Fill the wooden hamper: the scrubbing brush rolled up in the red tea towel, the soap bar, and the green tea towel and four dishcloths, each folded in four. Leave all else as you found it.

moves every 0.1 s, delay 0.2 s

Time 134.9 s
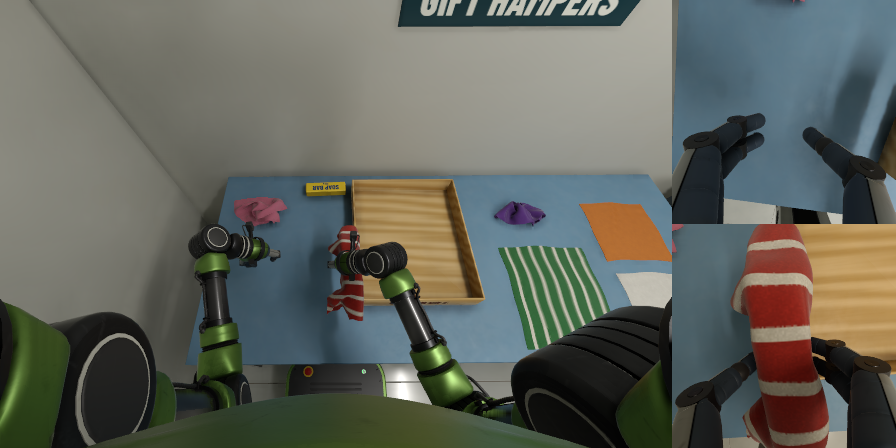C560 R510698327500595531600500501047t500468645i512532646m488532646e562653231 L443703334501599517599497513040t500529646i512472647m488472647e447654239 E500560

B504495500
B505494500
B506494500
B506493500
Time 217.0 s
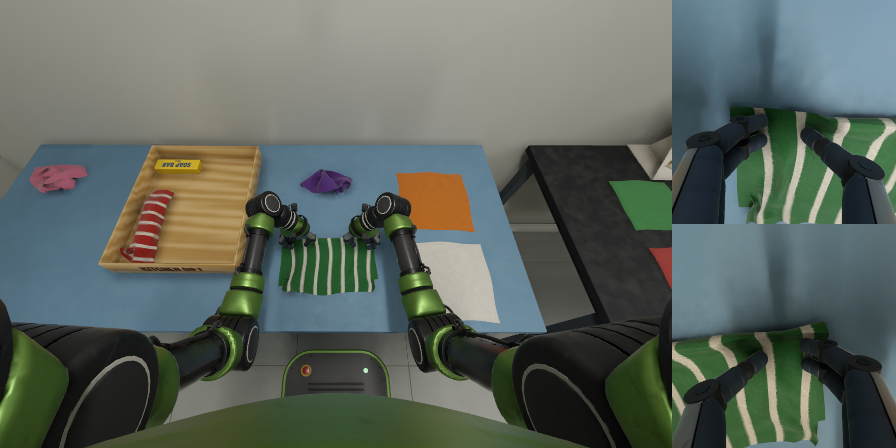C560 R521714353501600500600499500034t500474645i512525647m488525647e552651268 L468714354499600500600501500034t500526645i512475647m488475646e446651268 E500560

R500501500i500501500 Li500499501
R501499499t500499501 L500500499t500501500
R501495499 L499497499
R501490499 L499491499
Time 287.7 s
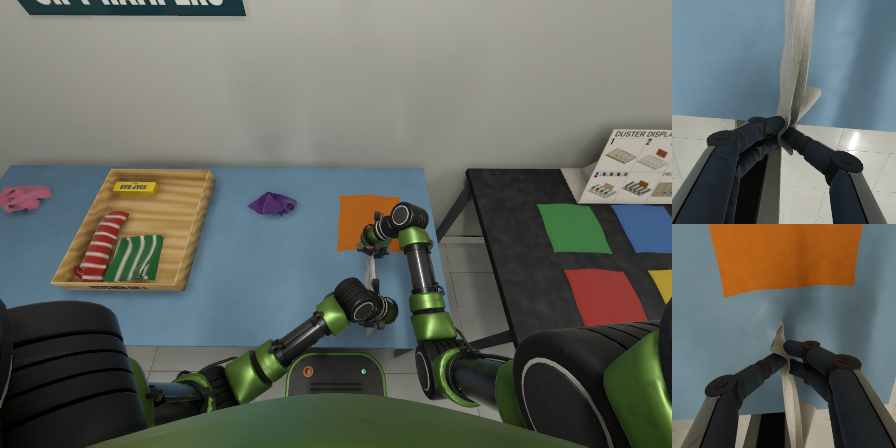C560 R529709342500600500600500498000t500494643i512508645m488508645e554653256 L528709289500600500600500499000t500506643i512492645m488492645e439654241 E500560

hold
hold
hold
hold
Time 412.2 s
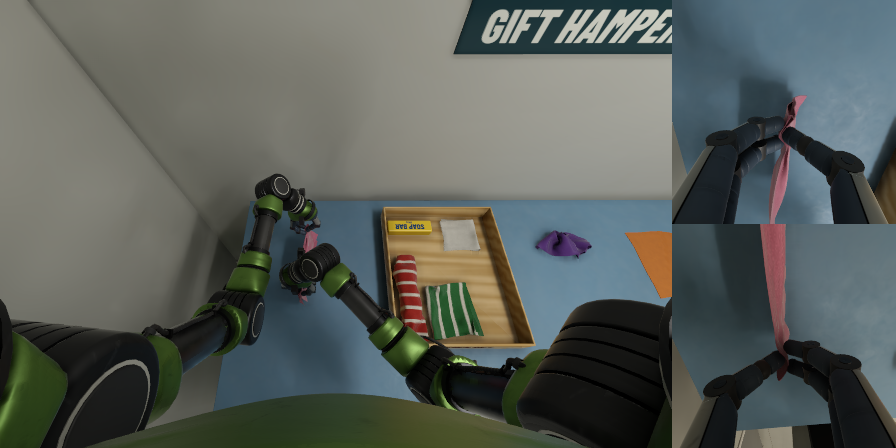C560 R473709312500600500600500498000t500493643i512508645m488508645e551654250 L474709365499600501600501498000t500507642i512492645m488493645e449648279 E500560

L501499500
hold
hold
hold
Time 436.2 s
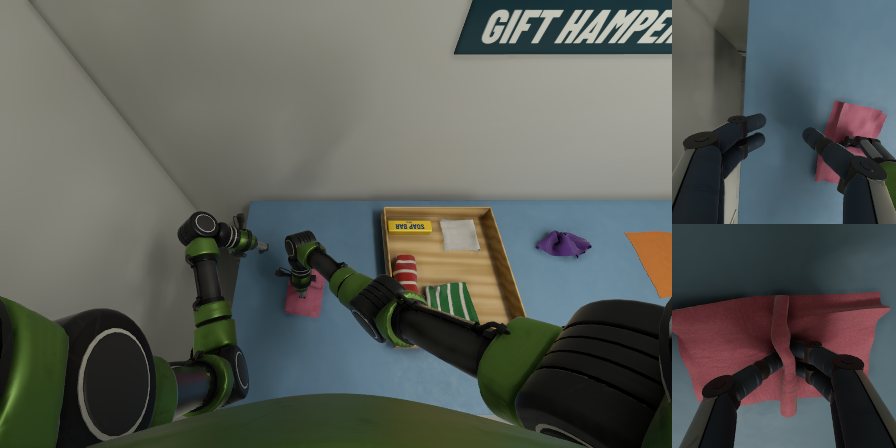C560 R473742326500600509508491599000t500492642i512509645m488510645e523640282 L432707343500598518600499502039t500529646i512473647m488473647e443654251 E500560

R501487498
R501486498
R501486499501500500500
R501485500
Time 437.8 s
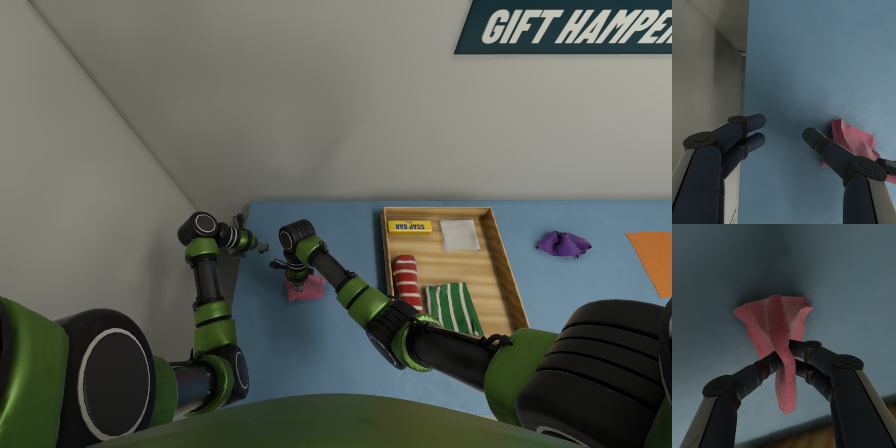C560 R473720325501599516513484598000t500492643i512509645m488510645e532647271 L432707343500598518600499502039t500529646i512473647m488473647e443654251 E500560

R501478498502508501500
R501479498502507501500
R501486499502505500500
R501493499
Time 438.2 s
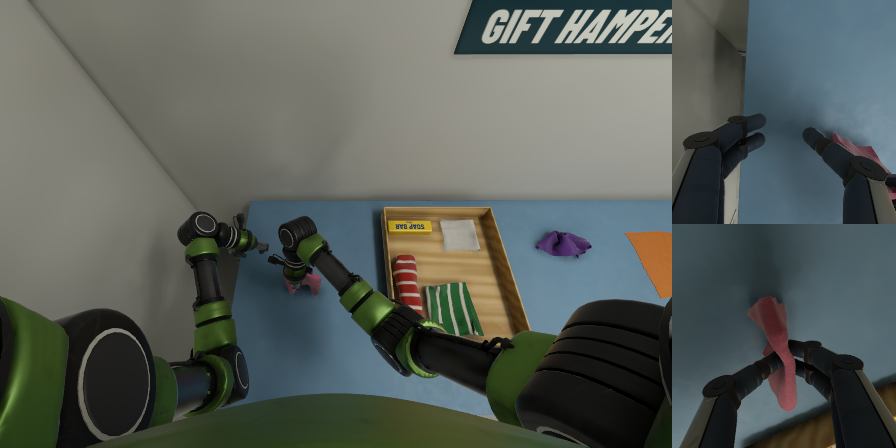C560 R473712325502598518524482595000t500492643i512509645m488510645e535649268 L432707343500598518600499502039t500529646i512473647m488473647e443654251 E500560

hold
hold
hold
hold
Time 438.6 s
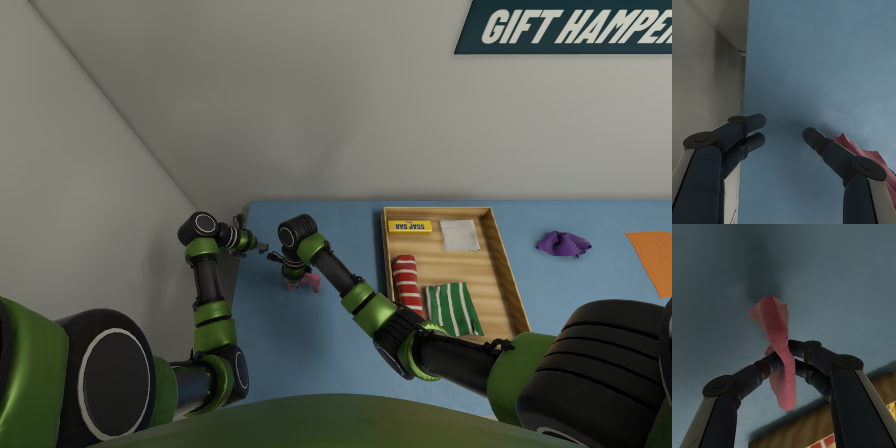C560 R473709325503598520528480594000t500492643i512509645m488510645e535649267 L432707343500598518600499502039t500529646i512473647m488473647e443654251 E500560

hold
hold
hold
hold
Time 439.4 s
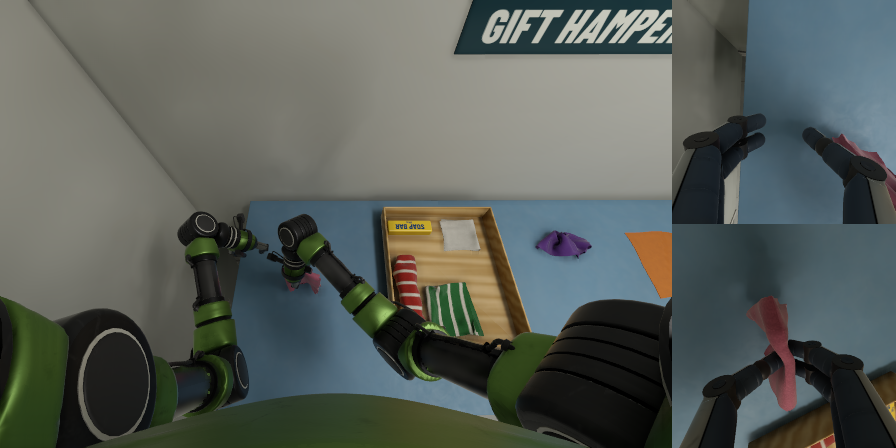C560 R474709325503598520528480594000t500492643i512509645m488510645e536649267 L432707343500598518600499502039t500529646i512473647m488473647e443654251 E500560

R508486506497516502500
R508487506497517501500
R509487506498517501500
R508488506498516502500
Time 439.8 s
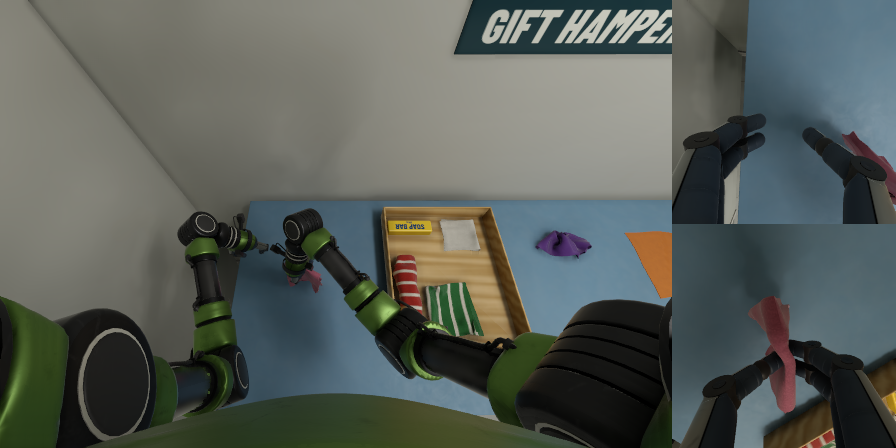C560 R475705327504599516543484589000t500492643i512509645m488510645e537649267 L432707343500598518600499502039t500529646i512473647m488473647e443654251 E500560

R509488507498516502500
R510489507497516502500
R510489508497516501500
R510490508497516502500
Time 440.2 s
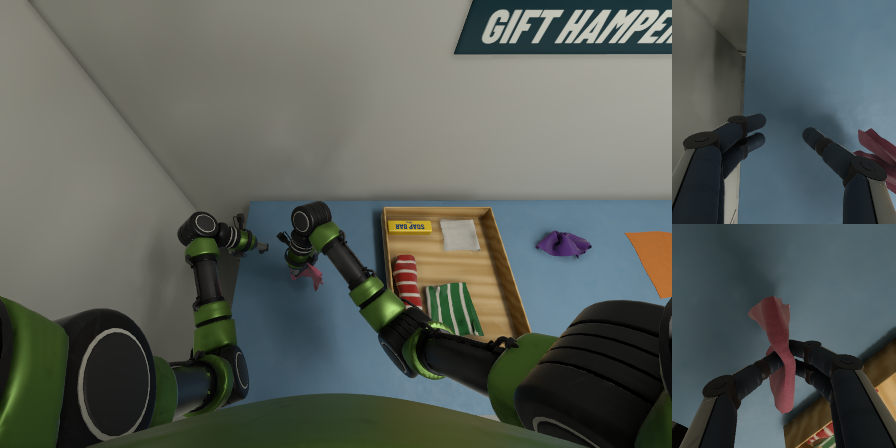C560 R478701330505599512561487578000t500492643i512509645m488510645e538650268 L432707343500598518600499502039t500529646i512473647m488473647e443654251 E500560

R510489508498516502500
R511490508498516502500
R512491508499516501500
R512491509499515501500
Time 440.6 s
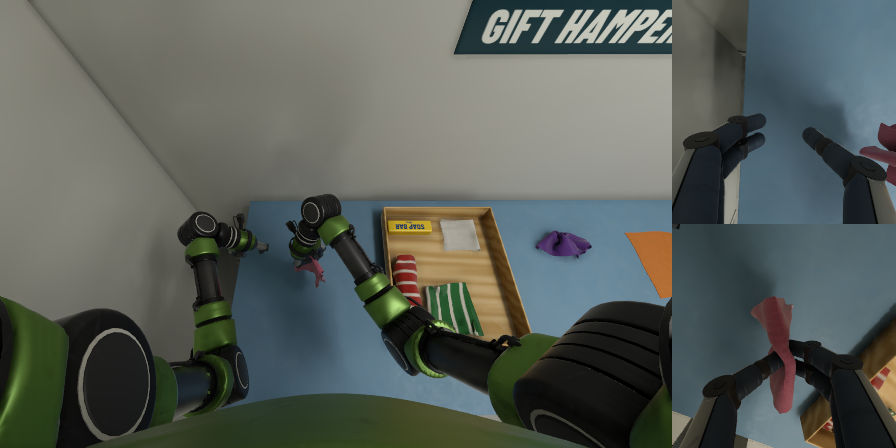C560 R482697333505600508576492565000t500492643i512509645m488510645e540650268 L432707343500598518600499502039t500529646i512473647m488473647e443654251 E500560

R513491508499515501500
R513491509499515502500
R514492509499514502500
R514493509499514502500
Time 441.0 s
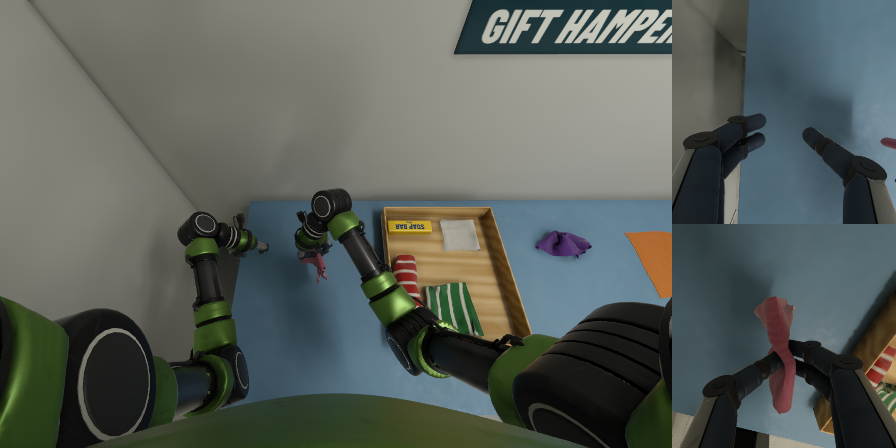C560 R486694336504600505587494549000t500492643i512509645m488510645e542650268 L432707343500598518600499502039t500529646i512473647m488473647e443654251 E500560

R514493510499515501500
R515493510499515501500
R515493510500515501500
R516493510500514502500m500493498
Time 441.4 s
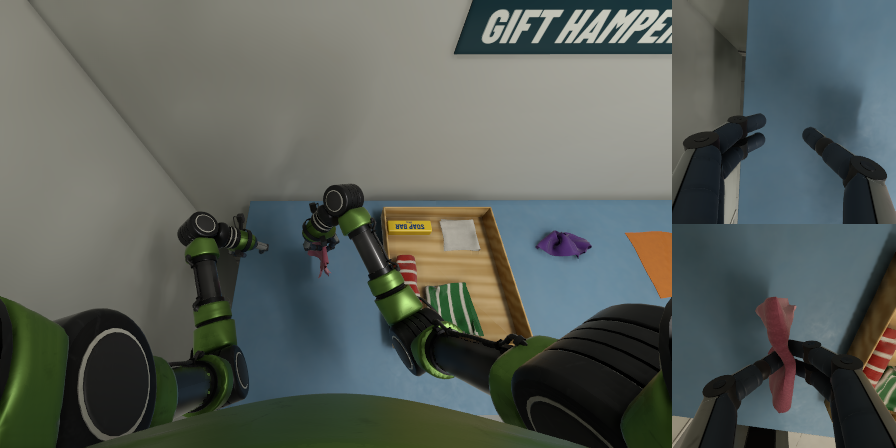C560 R490691340503600502595497532000t500492643i512509645m488510645e544650268 L432707343500598518600499502039t500529646i512473647m488473647e443654251 E500560

R516493511499514502500
R516494511499515501500i500494498
R515494511499514501500t500507497
R511496507500510501500
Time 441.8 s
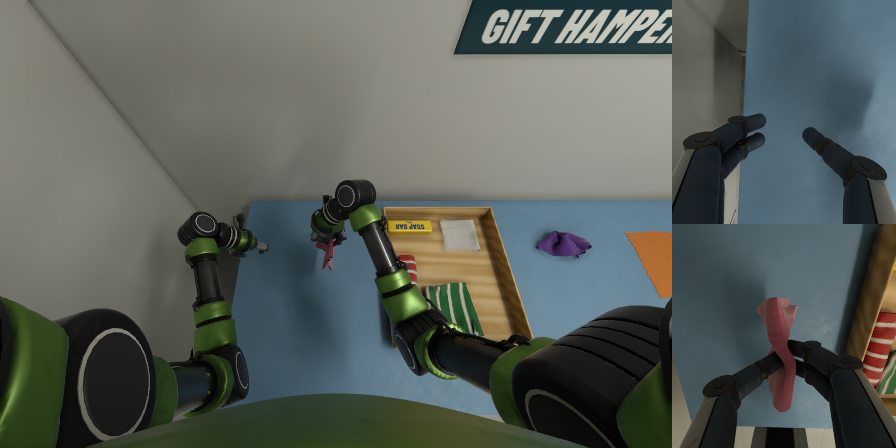C560 R496689344501600501599499514000t500492643i512509645m488510645e546651268 L432707343500598518600499502039t500529646i512473647m488473647e443654251 E500560

hold
hold
hold
hold
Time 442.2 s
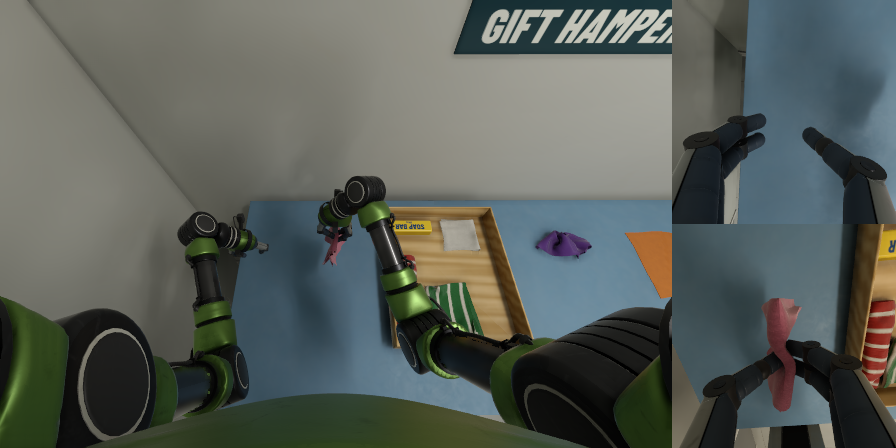C560 R500688347500600500600500500000t500492643i512508645m488509645e547651268 L432707343500598518600499502039t500529646i512473647m488473647e443654251 E500560

B500497500
B499489500
B498478500
R505499499 B498466500
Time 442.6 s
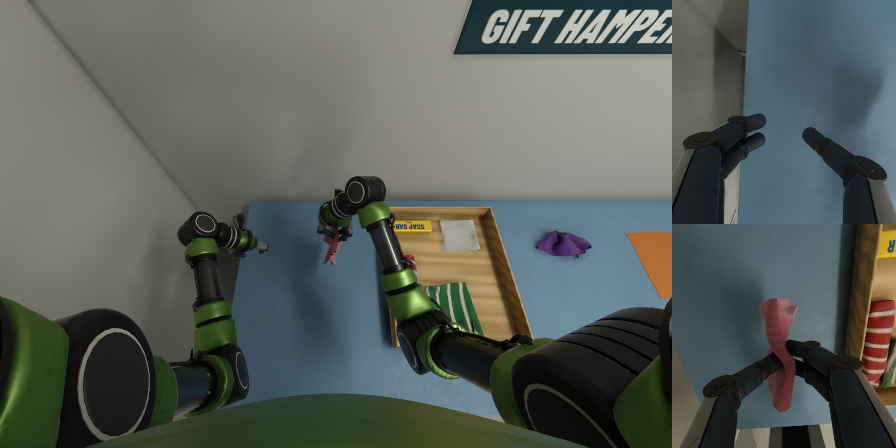C560 R500688347500600500600500500000t500492643i512508645m488509645e548651268 L432707343500598518600499502039t500529646i512473647m488473647e444654251 E500560

B498456500
B497448500
B496442499
B496438499
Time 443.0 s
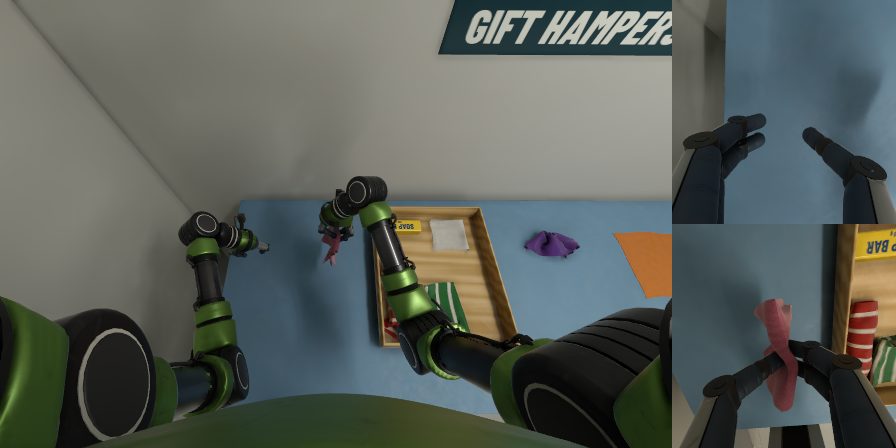C560 R501687347500600500600500500000t500492643i512508645m488509645e550651268 L434707343501598518600499502039t500529646i512473647m488473647e445654251 E500560

B496437500
L499500499 B496438500
B496440500
B496444500
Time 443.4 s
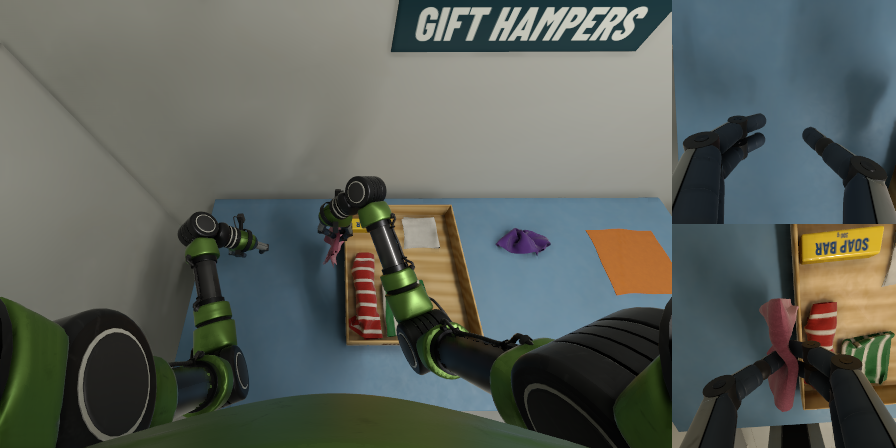C560 R500688347500600500600500500000t500492643i512508645m488509645e547651268 L432707343500598518600499502039t500529646i512473647m488473647e443654251 E500560

B497451500
B497460499
B498470499
B499481500
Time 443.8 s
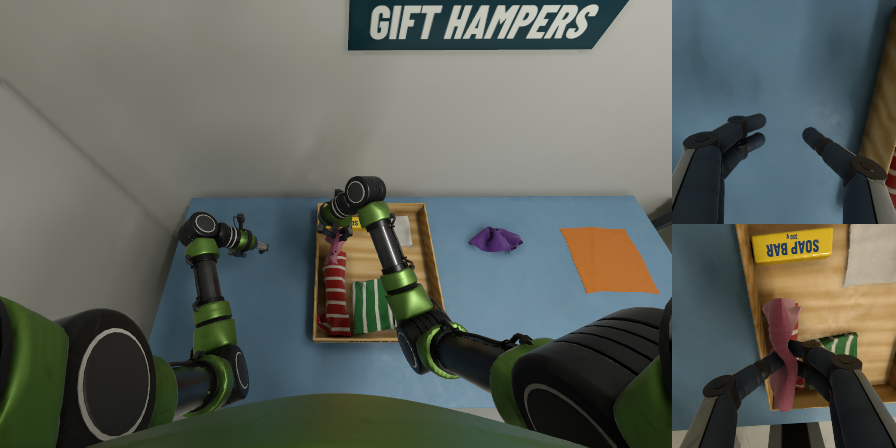C560 R499688347500600500600500500000t500492643i512508645m488509645e546651268 L431707343500598518600500502039t500529646i512473647m488473647e442654251 E500560

hold
hold
hold
hold
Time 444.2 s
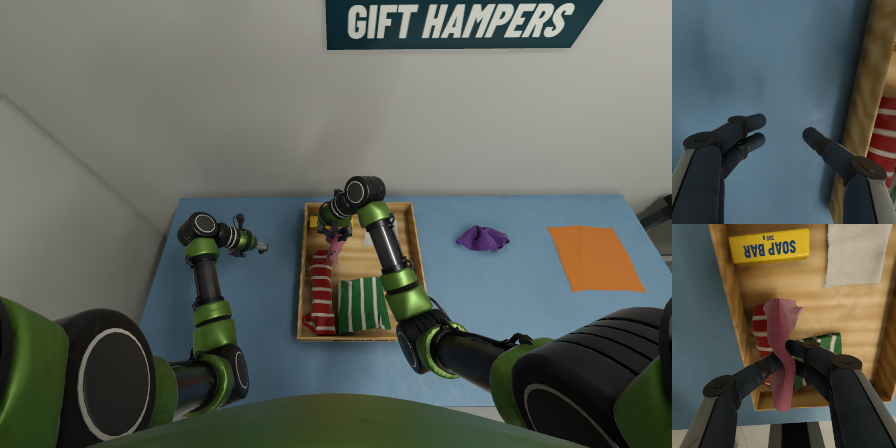C560 R498688347500600500600500500000t500492643i512508645m488509645e545651268 L431707343500598518600500502039t500529646i512473647m488473647e441654251 E500560

hold
hold
hold
hold
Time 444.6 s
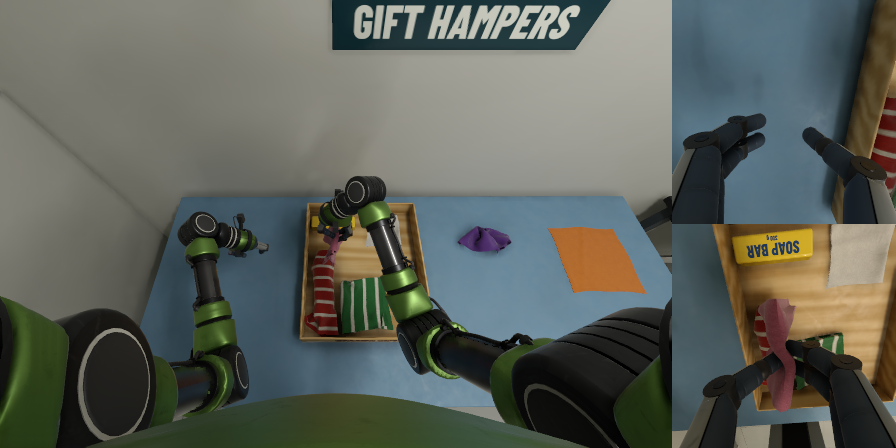C560 R500688347500600500600500500000t500493643i512508645m488509645e548651268 L433708343501598518600499502039t500529646i512473647m488473647e444654251 E500560

hold
hold
hold
hold
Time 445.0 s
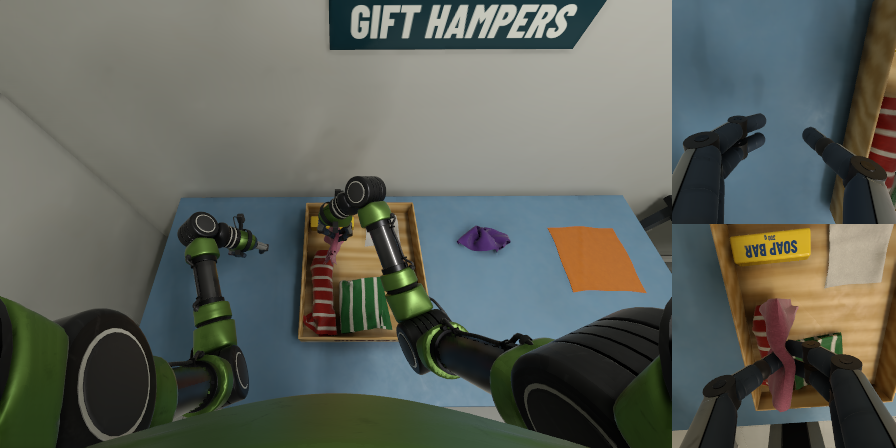C560 R500688347500600500600500500000t500493643i512508645m488509645e547651268 L432707343500598518600499502039t500529646i512473647m488473647e443654251 E500560

hold
R502509500
R502518501
R502523502
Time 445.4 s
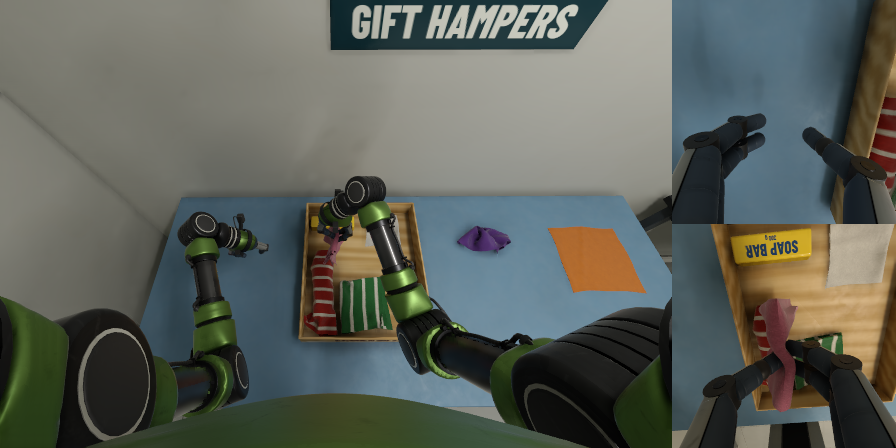C560 R500688347500600500600500500000t500493643i512508645m488509645e547651268 L432707343500598518600499502039t500529646i512473647m488473647e443654251 E500560

R502523502
R503522502
R504521501
R504519501
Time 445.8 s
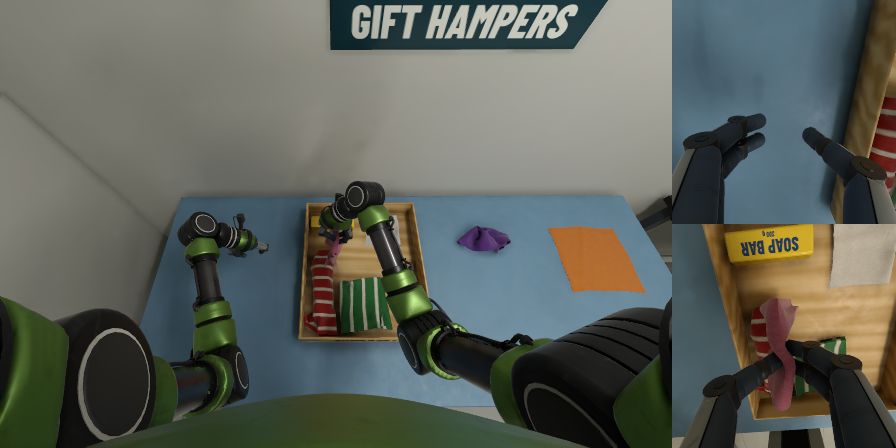C560 R500695348500600500600500500000t500493643i512508645m488509645e547651268 L432707343500598518600499502039t500529646i512473647m488473647e443654251 E500560

R505517500
R506515500
R507515499
R508514499
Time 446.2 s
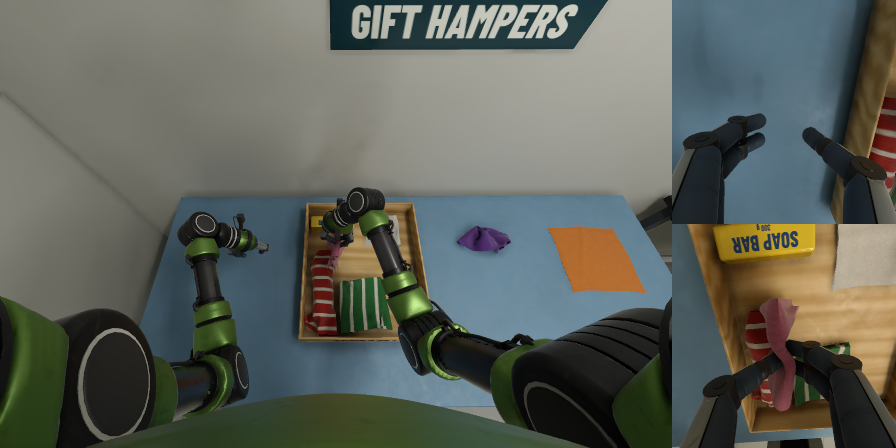C560 R501702349500600500600500500000t500493643i512508645m488509645e548651268 L432707343500598518600499502039t500529646i512473647m488473647e443654251 E500560

R509513498
R511512499500500501500
R512513499500500502500
R514514499
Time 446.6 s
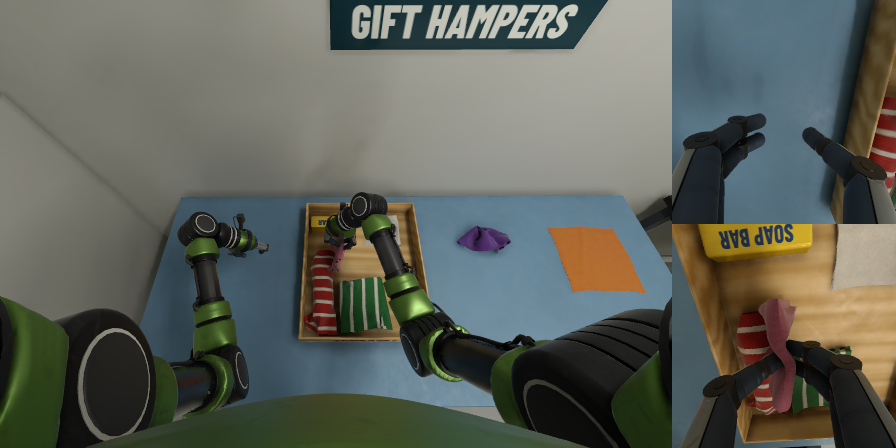C560 R504708349500600500600500500000t500493643i512508645m488509645e549651267 L432707343500598518600499502039t500529646i512473647m488473647e443654251 E500560

R515514499500500503500
R516515499500500503500
R516515499500500504500
R517516499500500504500
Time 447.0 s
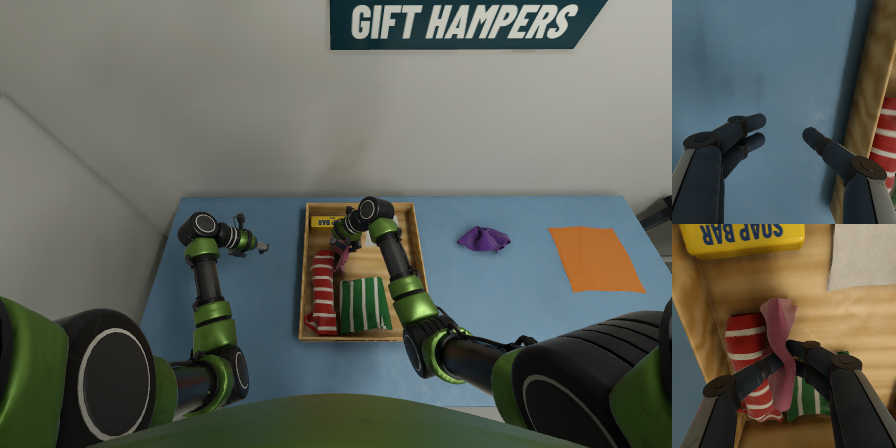C560 R509713349498600500600502500000t500493643i512508645m488509645e550652266 L432707343500598518600499502039t500529646i512473647m488473647e443654251 E500560

R517515499501500504500
R512510499
hold
R501500499500500500500
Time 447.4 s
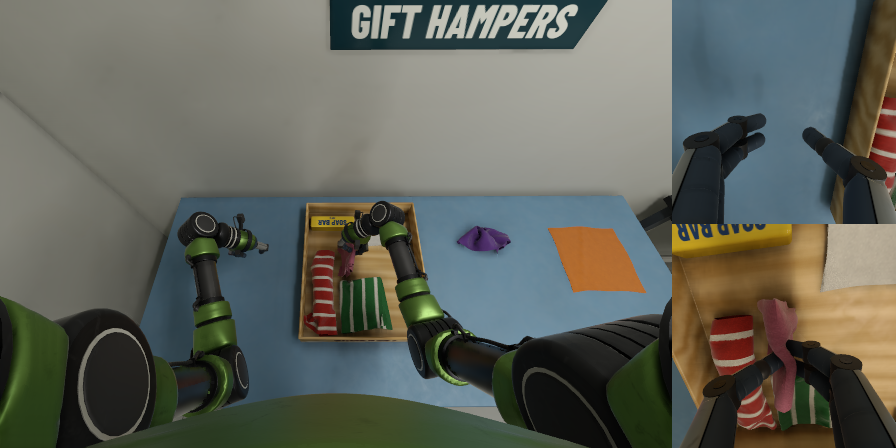C560 R515719349492600500600508500000t500493643i512508645m488509645e552652265 L432707343500598518600499502039t500529646i512473647m488473647e443654251 E500560

R500500499
hold
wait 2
R506502499500500502500
R512505499500500503500
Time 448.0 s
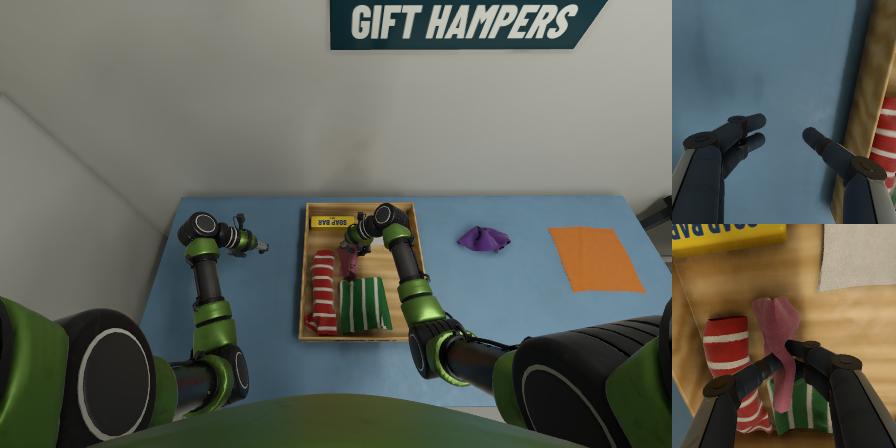C560 R516720349492600500600508500000t500492643i512508645m488509645e552652265 L432707343500598518600499502039t500529646i512473647m488473647e443654251 E500560

R516507499500500504500
R517508499500500503500
R516509499500500503500
R516510499500500503500
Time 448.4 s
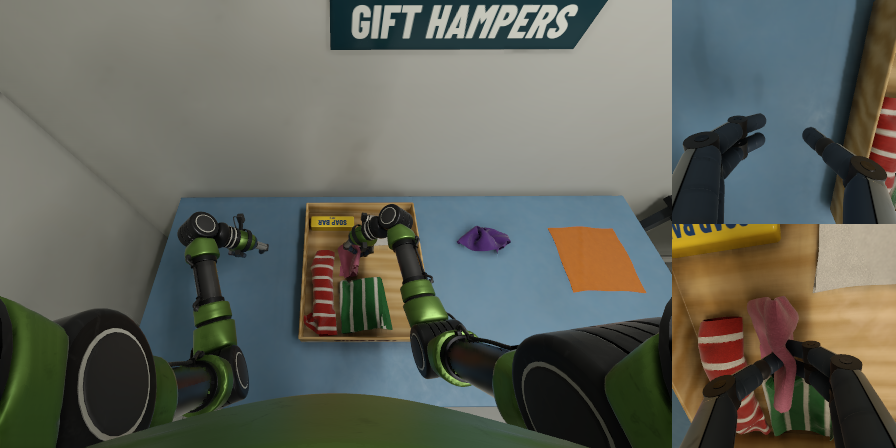C560 R519722349489599500599511500000t500492643i512508645m488509645e553652265 L432707343500598518600499502039t500529646i512473647m488473647e443654251 E500560

R516510500500500504500
R516510499500500504500
R516511499500500504500
R514511499500500504500
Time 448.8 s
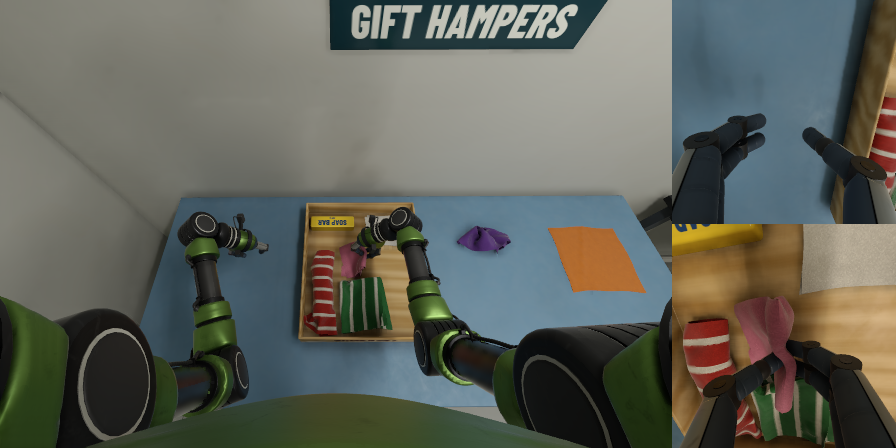C560 R525725349484599500599516500000t500492643i512508645m488509645e555652266 L432707343500598518600499502039t500529646i512473647m488473647e443654251 E500560

R510508499
hold
hold
hold
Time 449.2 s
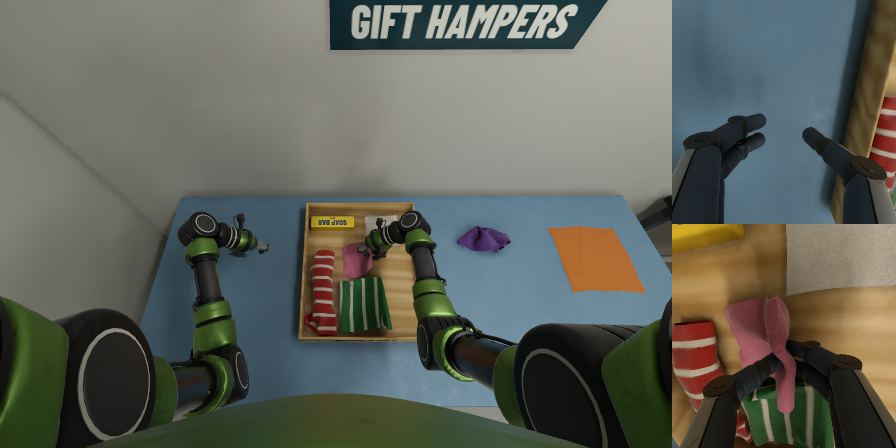C560 R529729349480598500598520500000t500492643i512508645m488509645e556651267 L432707343500598518600499502039t500529646i512473647m488473647e443654251 E500560

hold
hold
hold
R499499499
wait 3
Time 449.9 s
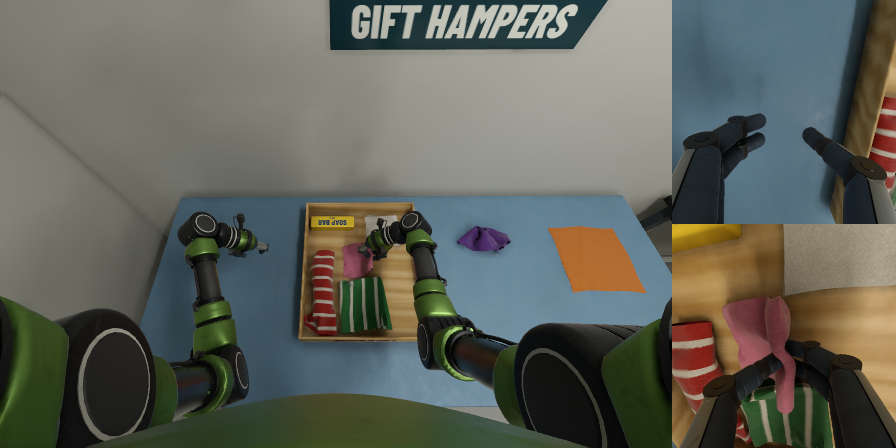C560 R530730349480598500598520500000t500492643i512508645m488509645e556651267 L432707343500598518600499502039t500529646i512473647m488473647e443654251 E500560

R505503499500500502500
R510506499500500504500
R513508499500500505500
R514508500501500504500
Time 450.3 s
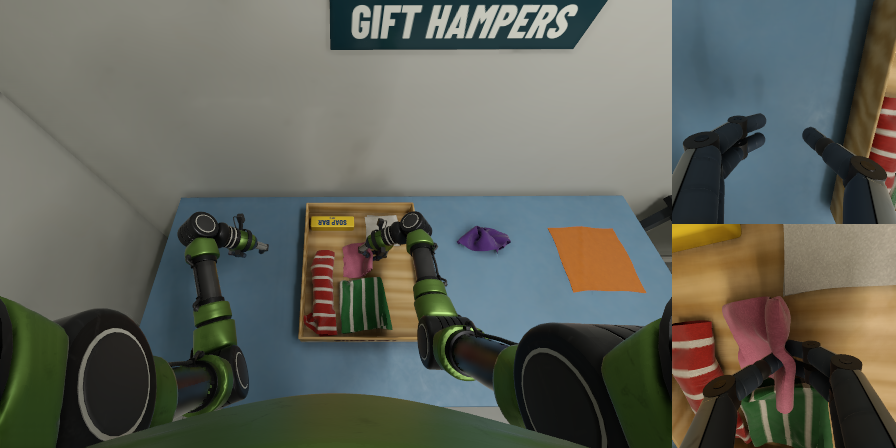C560 R530730349478598500598522500000t500492643i512508645m488509645e556651267 L432707343500598518600499502039t500529646i512473647m488473647e443654251 E500560

R513508499500500504500
R512508499500500504500
R510507499500500505500
R510506499500500505500
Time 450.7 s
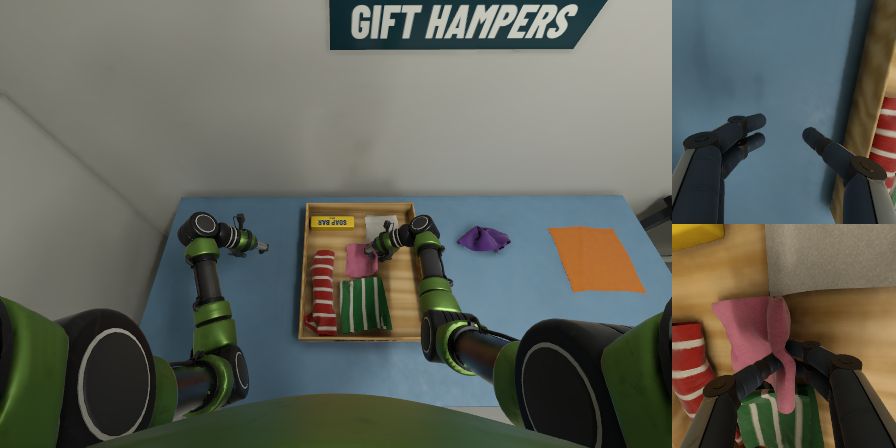C560 R535733349473596500596527500000t500492643i512508645m488509645e558651270 L432707343500598518600499502039t500529646i512473647m488473647e443654251 E500560

R510505499500500504500
R509505499500500504500
R508504499500500504500
R508504499500500504500
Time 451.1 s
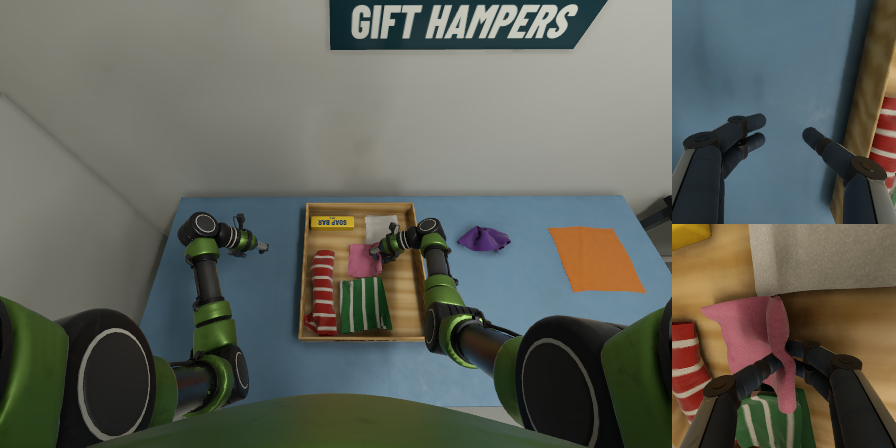C560 R538736349467594500594533500000t500492643i512508645m488509645e560650273 L432707343500598518600499502039t500529646i512473647m488473647e443654251 E500560

hold
hold
hold
R500500499
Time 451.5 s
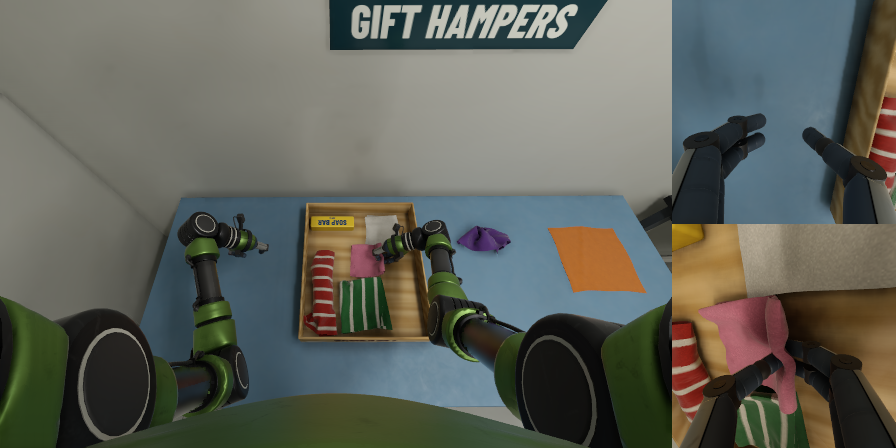C560 R541737349463593500593537500000t500492643i512508645m488509645e562648276 L432707343500598518600499502039t500529646i512473647m488473647e443654251 E500560

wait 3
R500499499500500498500
R500499499500500496500t500506498m500494498
R500498499500500494500t500503499i500497499m500497499
R501498499500500493500t500496501i500504501m500503500
R501497499501500493500t500490502i500508501m500507501
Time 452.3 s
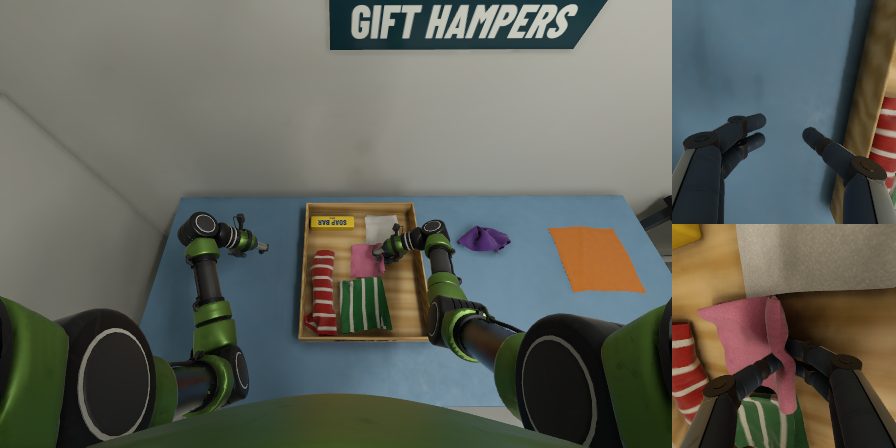C560 R541737349465594500594535500000t500492643i512508645m488509645e562649275 L432707343500598518600499502039t500529646i512473647m488473647e443654251 E500560

R500497499500500493500i500508501
R500497499500500493500t500490502i500509501m500508501
R500496499500500492500t500494501i500505501
R500496499500500492500t500494500i500506500m500507500
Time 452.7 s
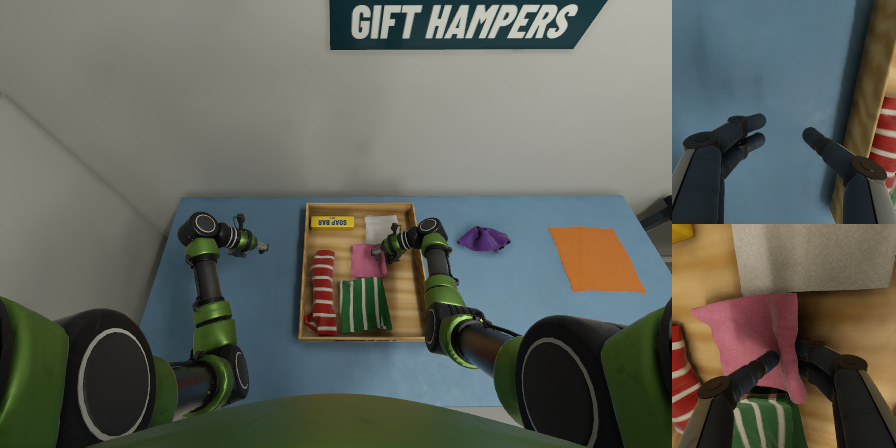C560 R541737349473596500596527500013t500485645i512514646m488514646e560650273 L432707343500598518600499502039t500529646i512473647m488473647e443654251 E500560

R500495499500500493500i500504500m500504500
R501493499500500494500t500497500i500504500m500504500
R501490499501500495500t500497500i500503500m500503500
R500486499501500495500
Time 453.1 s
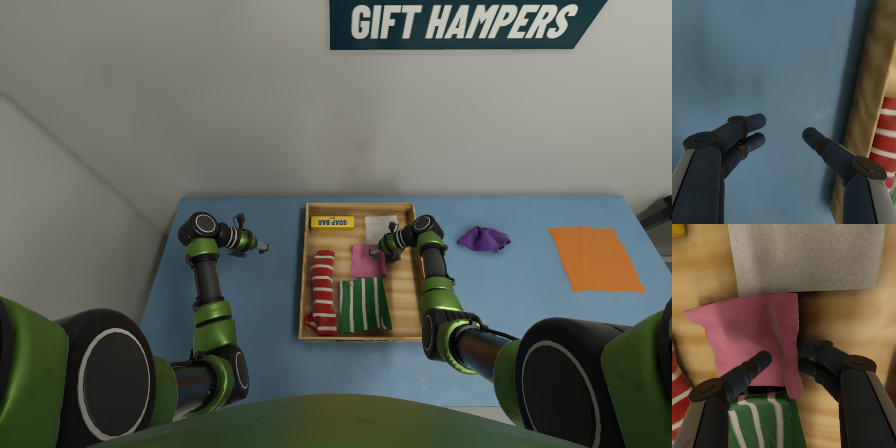C560 R541736349483599499599517500027t500477645i512521646m488522646e559651270 L432707343500598518600499502039t500529646i512473647m488473647e443654251 E500560

R500483498500500495500t500498500i500502500m500502500
R500481499500500496500
R501479499500500496500t500499500i500502500
R502479499500500496500i500501500m500501500
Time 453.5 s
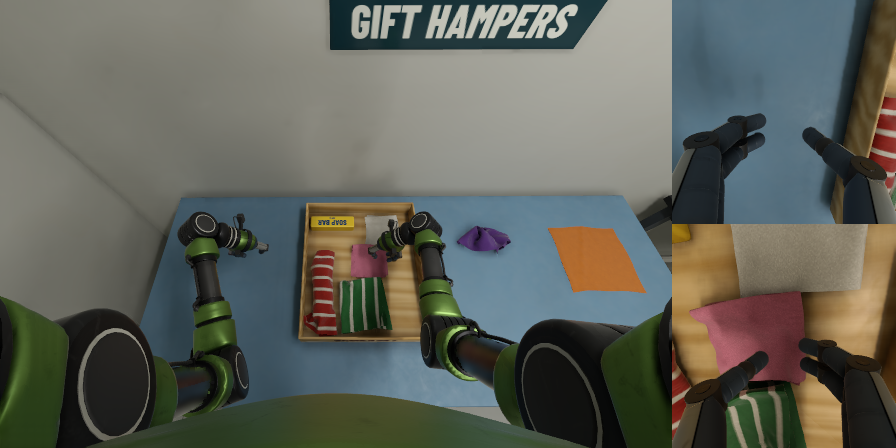C560 R542731349489599500599511500033t500474645i512524646m488524646e558651267 L432707343500598518600499502039t500529646i512473647m488473647e443654251 E500560

R504478498t500499500i500501500m500501500
R507477498500500497500
R509476498500500497500t500499500i500501500m500501500
R511474497500500497500t500499500i500501500m500501500
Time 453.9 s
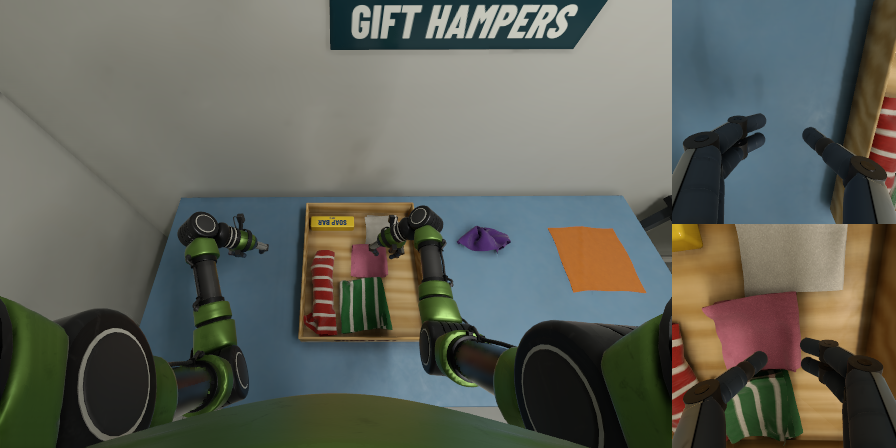C560 R542724349494600500600506500035t500473645i512525646m488526647e557652264 L432707343500598518600499502039t500529646i512473647m488473647e443654251 E500560

R513473497500500497500t500498500i500502500m500502500
R515472496499500497500m500501500
R515473496t500499500i500501500
R511481497500500498500
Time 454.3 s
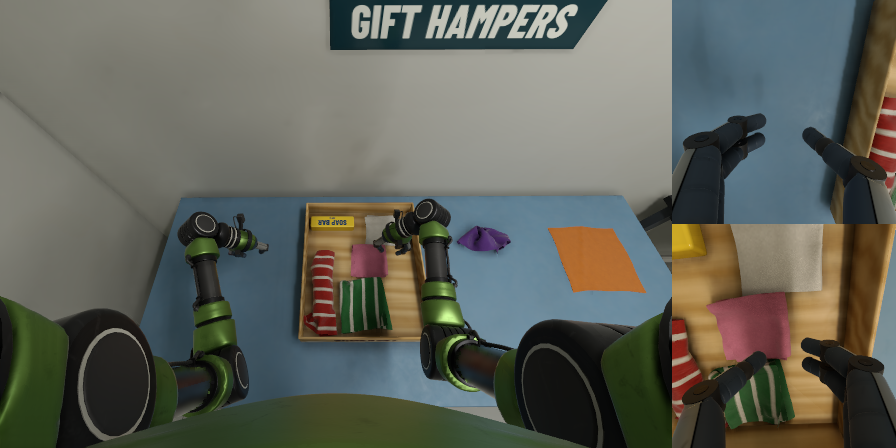C560 R546715348498600501600502500037t500472645i512527647m488527647e557652262 L432707343500598518600499502039t500529646i512473647m488473647e443654251 E500560

R505491498500500499500
hold
R500499499
hold
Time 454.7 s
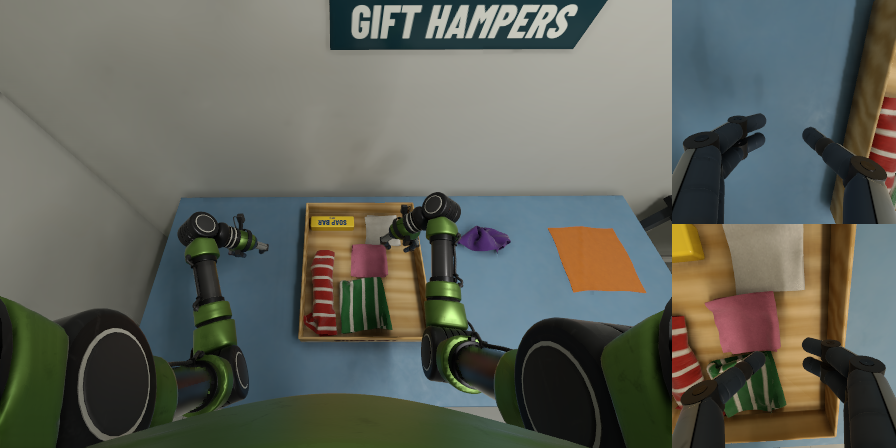C560 R550707348500600500600500500039t500471645i512527647m488527647e558653262 L432707343500598518600499502039t500529646i512473647m488473647e443654251 E500560

hold
B500496500
B500490500
B500483500
B501475500
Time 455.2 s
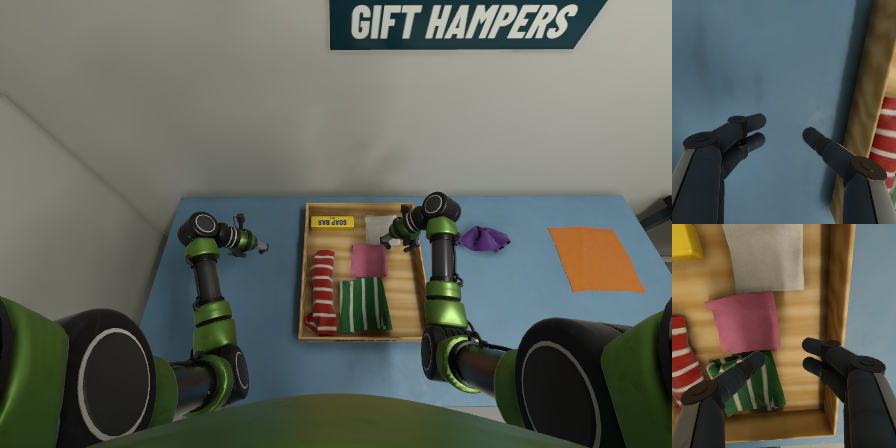C560 R551707348500600500600500500039t500471645i512527647m488527647e558653262 L432708343500598518600499502039t500529646i512473647m488473647e444654251 E500560

B501468500
B501462500
B501457500
B501451500
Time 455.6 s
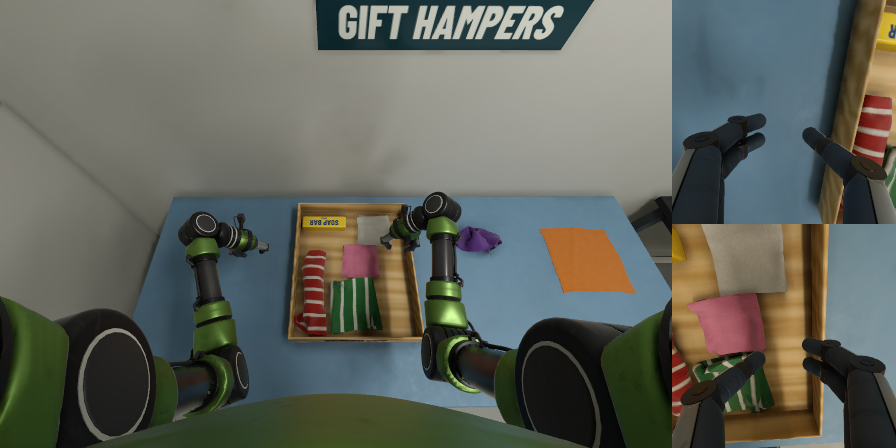C560 R551707348500600500600500500039t500471645i512527647m488527647e559652262 L433708343501598518600499502039t500529646i512473647m488473647e444654251 E500560

B501447500
B501443500
B501439499
B501435499
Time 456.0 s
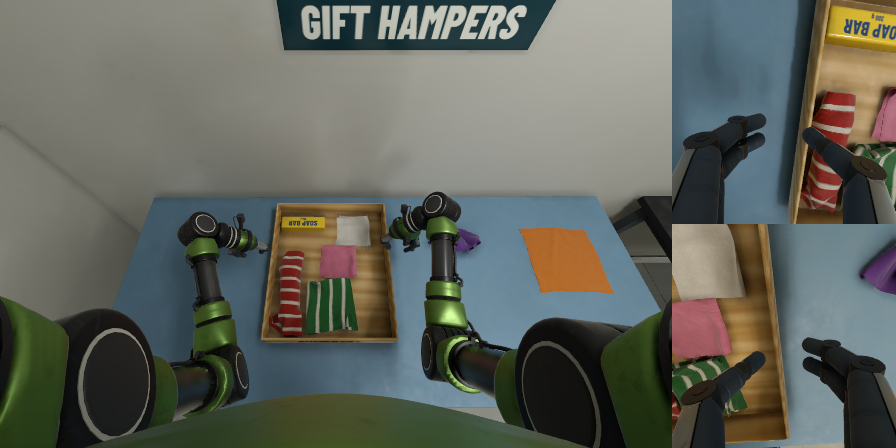C560 R551707348500600500600500500039t500471645i512527647m488527647e558653262 L432708343500598518600499502039t500529646i512473647m488473647e444654251 E500560

B501433500
B501432500
B501432500
B502432500
